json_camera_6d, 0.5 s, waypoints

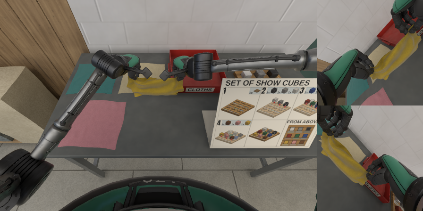R 82 -116 614, 2 39 92, -26 -89 38, 0, tips 15 42 123, 21 56 125, 4 56 124, -13 52 122, -28 54 110. L -97 -120 611, -1 40 92, -25 89 -39, 0, tips 15 -42 123, 21 -57 125, 4 -56 125, -13 -51 122, -27 -54 109. Base. Head 0 54. Camera 620, 0 -58 -82
{"right": {"position": [0.082, -0.116, 0.614], "rotation": [-0.967, 0.241, -0.085, -0.255, -0.887, 0.385], "gripper": 0.000, "thumb": [0.015, 0.042, 0.123], "index": [0.021, 0.056, 0.125], "middle": [0.004, 0.056, 0.124], "ring": [-0.013, 0.052, 0.122], "little": [-0.028, 0.054, 0.110]}, "left": {"position": [-0.097, -0.120, 0.611], "rotation": [0.969, 0.231, -0.090, -0.248, 0.887, -0.389], "gripper": 0.000, "thumb": [0.015, -0.042, 0.123], "index": [0.021, -0.057, 0.125], "middle": [0.004, -0.056, 0.125], "ring": [-0.013, -0.051, 0.122], "little": [-0.027, -0.054, 0.109]}, "base": [0.000, 0.000, 0.000], "head": [-0.001, 0.942]}

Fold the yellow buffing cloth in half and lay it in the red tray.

{"right": {"position": [0.082, -0.206, 0.658], "rotation": [-0.966, 0.252, -0.057, -0.258, -0.923, 0.285], "gripper": 0.000, "thumb": [0.016, 0.045, 0.122], "index": [0.021, 0.054, 0.124], "middle": [0.004, 0.055, 0.124], "ring": [-0.013, 0.052, 0.122], "little": [-0.027, 0.054, 0.110]}, "left": {"position": [-0.096, -0.210, 0.653], "rotation": [0.970, 0.235, -0.068, -0.245, 0.925, -0.289], "gripper": 0.001, "thumb": [0.016, -0.046, 0.122], "index": [0.021, -0.054, 0.124], "middle": [0.004, -0.055, 0.124], "ring": [-0.013, -0.051, 0.122], "little": [-0.027, -0.054, 0.109]}, "base": [0.000, 0.000, 0.000], "head": [-0.004, 0.940]}
